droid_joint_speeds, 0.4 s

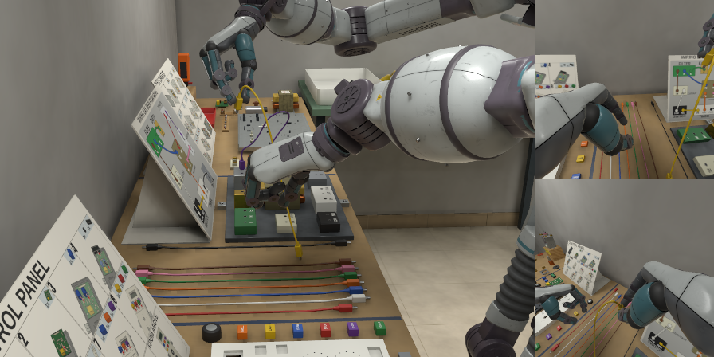R joints 70 43 -58 109 72 -60 47, 659 -9 331, -19 48 -85, 93 37 0, 0, tips 21 45 153, 24 72 155, 9 56 79. L joints 84 66 -100 124 31 -41 105, 602 171 183, 9 -52 -85, -99 -17 0, 12, tips 21 -35 153, 23 -80 155, 8 -55 93. Torso joints 560. Base. Camera 654 1178 582, -4 -94 -34, -100 5 0

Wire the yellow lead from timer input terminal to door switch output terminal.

[-0.24, 0.18, 0.14, 0.32, -0.21, 0.23, 0.64, 1.00, 0.002, 0.002, 0.000, 0.000, 0.000, 0.000, 0.000, 0.000, 0.000, -0.11, -0.16, 0.02, -0.03, -0.17, -0.09, 0.16, 0.90, 0.000, 0.000, 0.000, 0.000, 0.000, 0.000, 0.000, 0.000, 0.000, 0.002, 0.000, 0.000, 0.000]
